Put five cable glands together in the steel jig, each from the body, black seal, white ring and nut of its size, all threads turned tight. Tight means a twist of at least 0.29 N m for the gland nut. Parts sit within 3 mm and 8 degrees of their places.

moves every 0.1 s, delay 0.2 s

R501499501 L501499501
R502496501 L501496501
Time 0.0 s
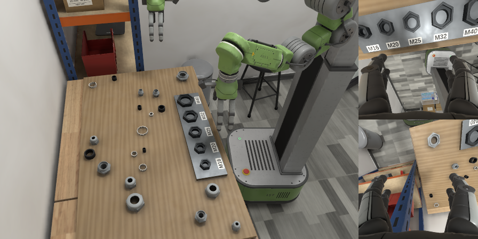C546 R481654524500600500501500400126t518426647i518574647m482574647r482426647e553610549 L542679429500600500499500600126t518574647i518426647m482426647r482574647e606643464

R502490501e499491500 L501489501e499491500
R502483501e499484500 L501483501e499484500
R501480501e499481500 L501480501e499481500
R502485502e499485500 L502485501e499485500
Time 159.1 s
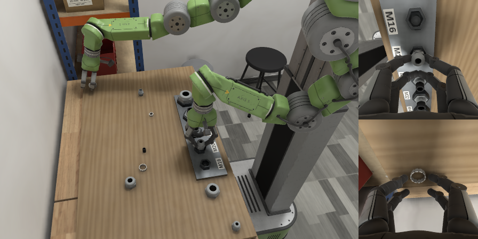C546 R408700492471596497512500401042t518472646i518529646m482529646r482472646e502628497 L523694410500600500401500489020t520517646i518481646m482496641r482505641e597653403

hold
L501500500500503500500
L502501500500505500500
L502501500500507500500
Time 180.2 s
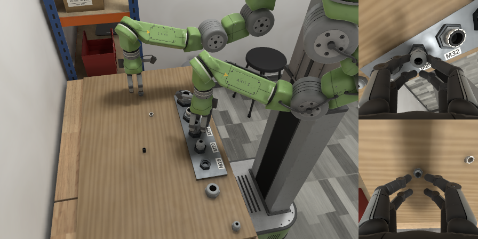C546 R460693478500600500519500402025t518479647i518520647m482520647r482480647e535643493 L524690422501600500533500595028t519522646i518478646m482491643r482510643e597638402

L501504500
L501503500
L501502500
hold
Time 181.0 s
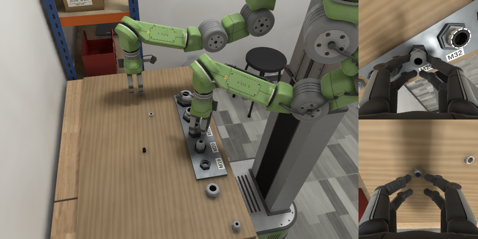C546 R460693478500600500519500402025t518479647i518520647m482520647r482480647e535643493 L524693422501600500533500594028t519522646i518478646m482491642r482510642e597640402

L498502496500535500500
L496502495500547499500i500524491
L494502495500555499500
L493502497500559500500
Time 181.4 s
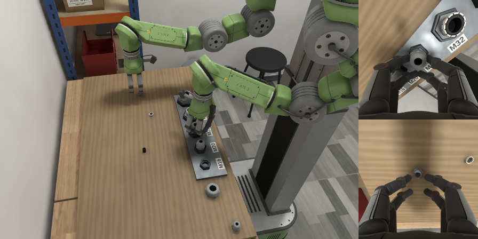C546 R461693478500600500519500402025t518479647i518520647m482520647r482480647e535642493 L523693421500600500566500575027t519521646i518478646m482494641r482506641e597643402

L493502499500560500500
L492502500499560500500
L493502502499560500500
L493502504499560500500
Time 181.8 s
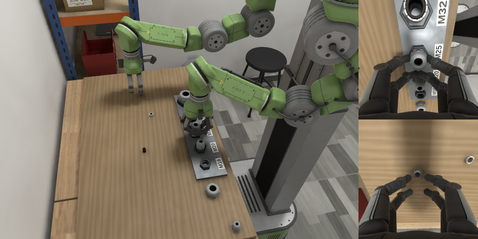C546 R460693478500600500519500402025t518479647i518520647m482520647r482480647e535642493 L520693419500600500600500501027t519521646i518478646m482494641r482506641e593647403

L494502506500560500500
L496502507500561500500
L497502508500561500500
L499502509499560500500e494504502
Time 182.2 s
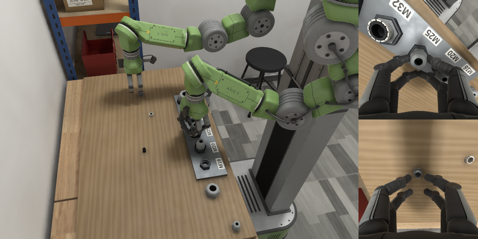C546 R460693478500600500519500402025t518479647i518520647m482520647r482480647e535642493 L516693421499600500567500426027t519522646i518479646m482494641r482506641e589651404

L501502510499560500500i500522492e497500501
L503502509500560500500
L505502509500560500500
L506502508500560500500e501504500
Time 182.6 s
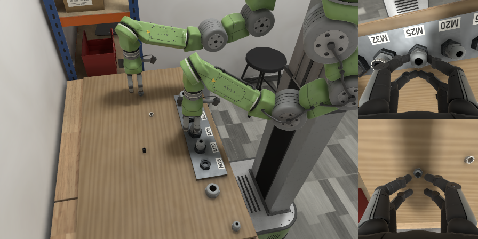C546 R460693478500600500519500402025t518479647i518520647m482520647r482480647e535642493 L515693424499600499488499401027t519522646i518479646m482494641r482506641e587652404

L508502507500561500500e505499499
Re499503500 L509502505500561500500e506499498
L510502504501560500500e506501498
L510502502501560500500e507501498
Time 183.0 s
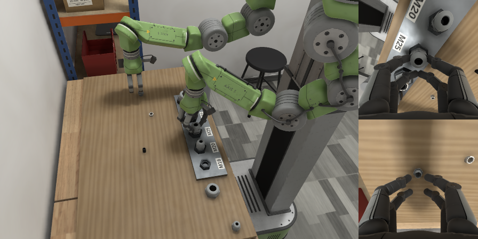C546 R460693478500600500519500402025t518479647i518520647m482520647r482480647e536642493 L517693427499600500417499444027t519522646i518479646m482494641r482506641e588653405

L510502500500560500500e508500497
L510502498500560500500e508500497
L509502496500559500500e507501497
L508502496500553500500e506503498
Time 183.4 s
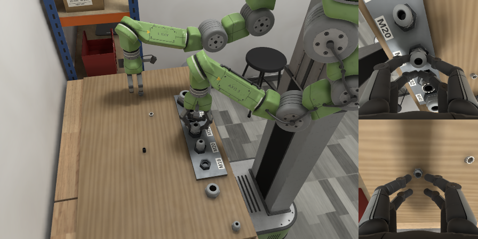C546 R461693478500600500519500402025t518479647i518520647m482520647r482480647e535642493 L521693428500600501403499525027t519521646i518478646m482494641r482506641e590653404

L506502496500544500500
L504502496500532499500
L503502498500521499500
L502502499500510500500
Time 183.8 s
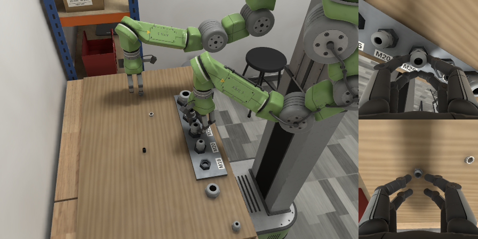C546 R460693478500600500519500402025t518479647i518520647m482520647r482480647e535643493 L523693427500600500437500577027t519521646i518478646m482494641r482506641e593654403

hold
L501502500501501499500
hold
hold
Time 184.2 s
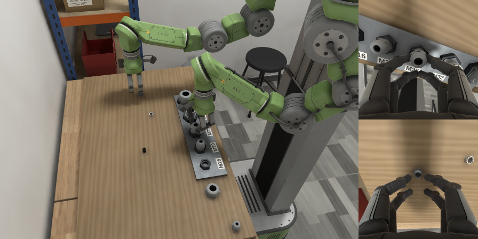C546 R460693478500600500519500402025t518479647i518520647m482520647r482480647e535643493 L524693426500600500452500588027t519521646i518478646m482494641r482506641e593655403

Lt500488496i500517494m500504498r500496498
L501501500t500496499i500506499m500501500r500499500
Lt500501500i500499500m500499500r500501500
L501500500500499500500t500501500m500499500r500501500
L501499501500496500500t500502500i500499500m500498500r500502500
L501498502500490500500t500502500i500498500m500498500r500502500
L499497503500479500500t500506500i500495500m500492501r500508501
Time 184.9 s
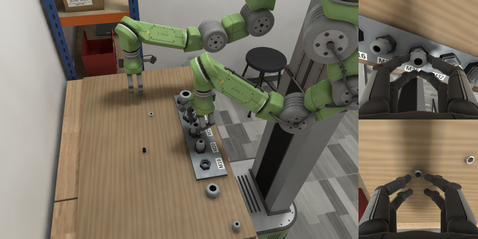C546 R460693478500600500519500402025t518479647i518520647m482520647r482480647e535643493 L523693426501600501452500588031t519523646i518476646m482493642r482508642e593654403

L498497504500467500500i500494500m500485503r500515503
L496496504500456500500t500503501i500497501m500484504r500515504
L495497504499448500500m500487503r500512503
L493498503499444500500i500501500m500492502r500507502
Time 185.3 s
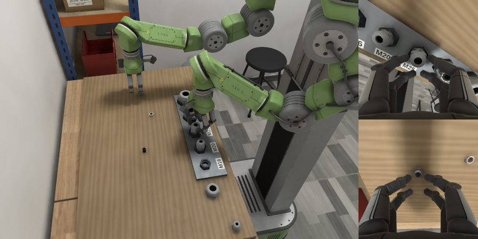C546 R460693478500600500519500402025t518479647i518520647m482520647r482480647e535643493 L523692427500600501429500571040t519528646i518472646m482486643r482515643e592652403

L492498502499443500500r500504501
L492498500500442501500
L493498498500443501500
L494499496500443500500r500501500e495493501
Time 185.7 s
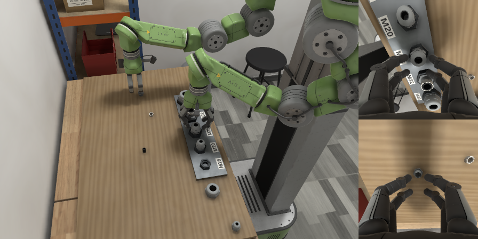C546 R460693478500600500519500402025t518479647i518520647m482520647r482480647e535643493 L520692428501600500400501501041t519529647i518472647m482473646r482527646e590647404

L494499495500443500500
L495499494500442500500e496496501
L497500492500443500500e498498500
L498500492500443500500e499501500
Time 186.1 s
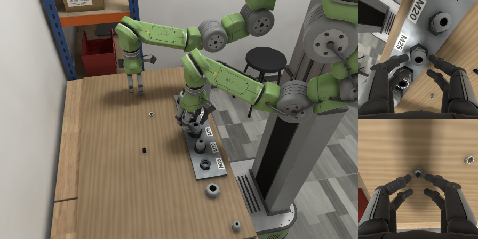C546 R460693478500600500519500402025t518479647i518520647m482520647r482480647e535643493 L516691427500600500432500427041t519529647i518472646m482472646r482528646e589643404

L500499491500443500500e501501499
L502499492500443500500e502501499
L504499492499443500500e504501499
L505500492499443500500e505501499
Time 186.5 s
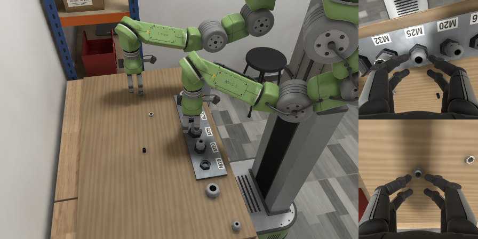C546 R460693478500600500519500402025t518479647i518520647m482520647r482480647e535643493 L515691424500600500507500400041t519529647i518472646m482472646r482528646e588643404

L507500493500443500500e506500498
L508500495500442500500e507500498
L509500497500442500500e507501498
L509499498500443500500e507502498
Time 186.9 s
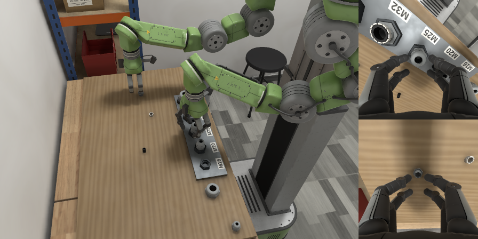C546 R460693478500600500519500402025t518479647i518520647m482520647r482480647e535643493 L517691420500600500578500437041t519529647i518472646m482472646r482528646e591643403

L510499499500443500500e508501498
L510501501500442500500e507500498
L509502504500443500500e506500498
L507502504500450500500e504500499
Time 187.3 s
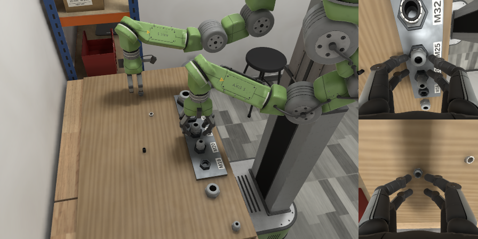C546 R460693478500600500519500402025t518479647i518520647m482520647r482480647e535643493 L520691419500600500599500514041t519529647i518472646m482472646r482528646e594643403

L506501504500459500500t500497500i500502500m500502500r500498500e503501499
L504501503500470500500t500491500i500508500m500508500r500492500e502500499
L503501503500481500500t500488500i500512500m500511500r500489500e501499500
L502500502500491500500t500492500i500511500m500511500r500489500
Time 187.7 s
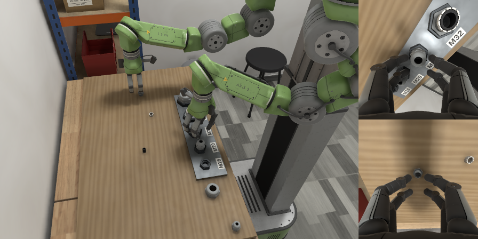C546 R460693478500600500519500402025t518479647i518520647m482520647r482480647e535643493 L523692421500600500565500576040t519528647i518472646m482473646r482528646e597644402

L501501500t500497498i500506498m500504499r500496499
Lt500491496i500515494m500509496r500491496
L501502500500501500500t500485493i500523490m500516492r500484492
L501502500500506500500t500484494
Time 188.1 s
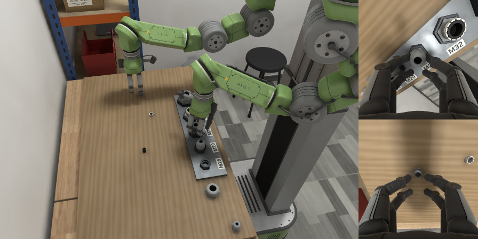C546 R460693478500600500519500402025t518479647i518520647m482520647r482480647e535643493 L524692422500600500551500586029t519522648i518477648m482483646r482517646e597643402

L500502499500512500500t500482493i500525490m500512495r500488495
L498502497500524500500t500482494i500525491m500507498r500493498
L497502496500537500500
L495502496500550500500
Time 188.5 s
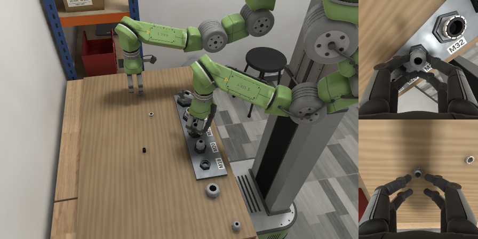C546 R460693478500600500519500402025t518479647i518520647m482520647r482480647e535643493 L523693421500600500557500582027t519521646i518478646m482494641r482506641e597644402

L493502497500558500500
L491502498499562500500
L491502500499563500500
L492502503499563500500
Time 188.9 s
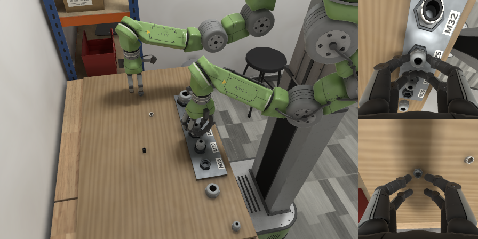C546 R461693478500600500519500402025t518479647i518520647m482520647r482480647e535643493 L521693420500600501595500531027t519521646i518478646m482494642r482506642e595647402

L492502505500563500500
L493502506500563500500
L495502508500563500500e491505503
L497502509499563500500e494501502
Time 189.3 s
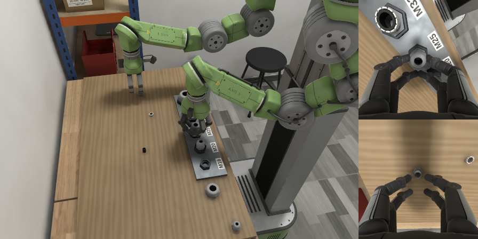C546 R460693478500600500519500402025t518479647i518520647m482520647r482480647e535643493 L517693420500600500584500446027t519521647i518478646m482494642r482506642e590650404

L499502510499563500500e496501502
L501502510500563500500e498502501
L503502510500563500500e500502501
L506502510500563500500e502502500
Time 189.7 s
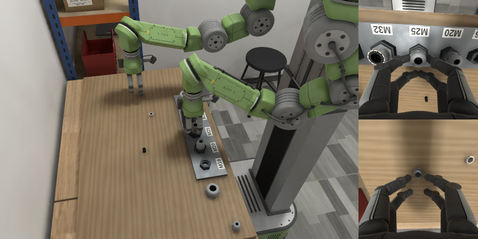C546 R460693478500600500519500402025t518479647i518520647m482520647r482480647e535643493 L515693423500600500510500401027t519521647i518478646m482494642r482506642e587651404

L508503508501563500500e504503499
L509503507501563500500e506502499
L510503505500563500500e507501498
L511503503500564500500e508502497
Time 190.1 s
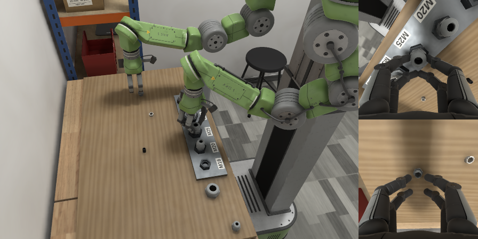C546 R460693478500600500519500402025t518479647i518520647m482520647r482480647e535643493 L516693427500600500429500429027t519521647i518478646m482494642r482506642e587652405

L511503500501563500500e509502497
L511503498501563500500e509502496
Re499499500 L510503496500562500500e508507497
L509503495500556500500
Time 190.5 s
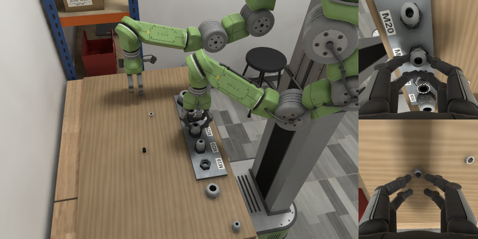C546 R461693478500600500519500402025t518479647i518520647m482520647r482480647e535643493 L520693428500600500401500510027t519521647i518478646m482494642r482506642e590652404

L507503495500546499500
L505503496500533499500
L503503497500521499500
L502503498500511499500
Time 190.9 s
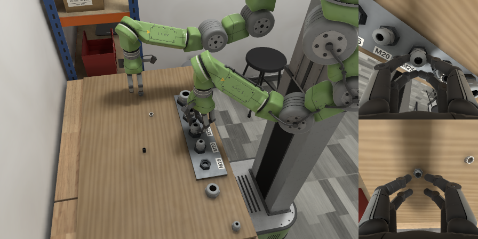C546 R460693478500600500519500402025t518479647i518520647m482520647r482480647e535643493 L523693427499600500436500577027t519521647i518478646m482494642r482506642e593654403

hold
hold
L502502500t500486495i500519493m500505497r500495497
Lt500495498i500507498m500502499r500498499
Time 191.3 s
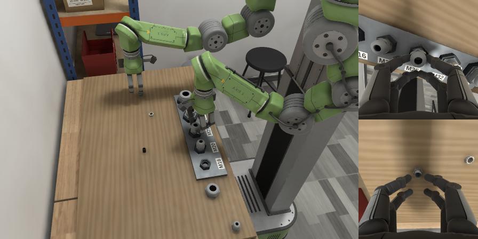C546 R461693478500600500519500402025t518479647i518520647m482520647r482480647e535643493 L523693426499600500452500588027t519521647i518478646m482494642r482506642e593655403

L501501500t500501500i500499500m500499500r500501500
L501500500t500501500i500499500m500499500r500501500
L501499500500496500500t500502500i500499500m500498500r500502500
L501498501501490500500t500502500i500498500m500498500r500502500
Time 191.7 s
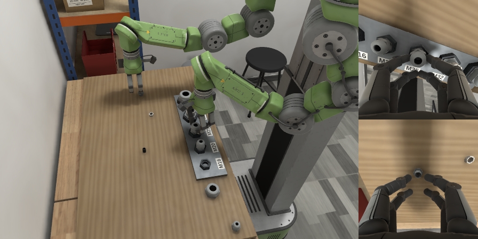C546 R460693478500600500519500402025t518479647i518520647m482520647r482480647e535643493 L523693426500600500452500588030t519522647i518476646m482493642r482507642e593655403

L499497503501479500500t500505500i500495500m500491502r500509502
L498497504500467500500t500506500i500494500m500484503r500515503
L496498505500455500500t500503500i500496500m500484504r500516504
L494499504500447500500i500499500m500488503r500512503
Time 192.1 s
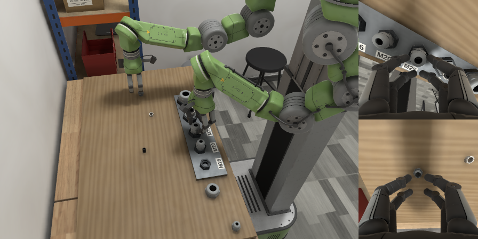C546 R460693478500600500519500402025t518479647i518520647m482520647r482480647e535643493 L523692427500600500435500576037t519526647i518473647m482488643r482512643e593654403

L493499503500443500500i500501500m500493502r500507502
L492498501500442500500
L492499499500442500500m500498500r500502500
L492499498500443500500
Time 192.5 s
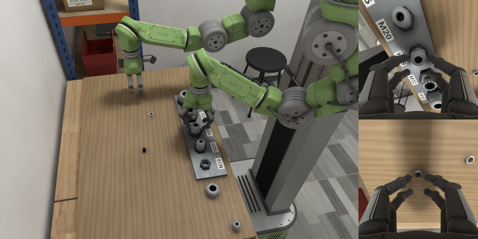C546 R460693478500600500519500402025t518479647i518520647m482520647r482480647e535643493 L520692428500600500400500510042t519528647i518471647m482474646r482527646e591649403

L494499497500443500500m500499500
L495499495500443500500
L495499493500442500500
L497500492500442500500
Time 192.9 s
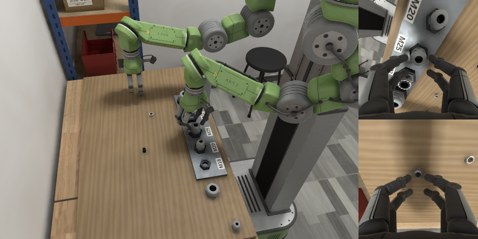C546 R460693478500600500519500402025t518479647i518520647m482520647r482480647e535643493 L517692427500600500426500433041t519528647i518471647m482472646r482528646e589644404

L498500492499442500500
L500500491499442500500
L502499491500442501500
L505499491500443501500
